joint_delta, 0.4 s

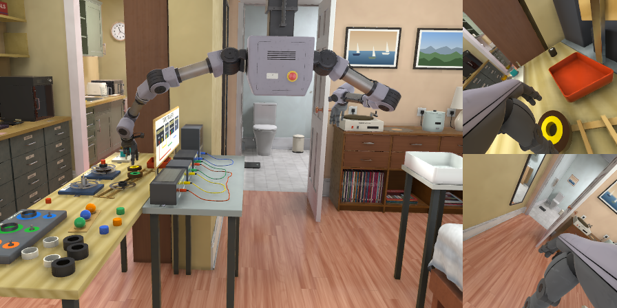R joints -20 62 132 33 -63 41, 415 -396 242, 0 0 -100, 100 0 0, 96, tips 15 -12 123, 26 105 124, 5 106 125, -16 106 122, -40 102 103. L joints -38 73 59 148 -29 -73, 217 726 51, -1 -5 -100, -99 -11 1, 92, tips 14 7 125, 25 -100 125, 5 -100 125, -11 -40 66, -27 -38 59. Torso joints 576. Base. Camera -1850 236 555, 98 -1 -22, -1 -100 2

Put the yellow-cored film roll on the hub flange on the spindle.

L503497498494497502501t500500500m500500500r500500500l500500500 B500500500
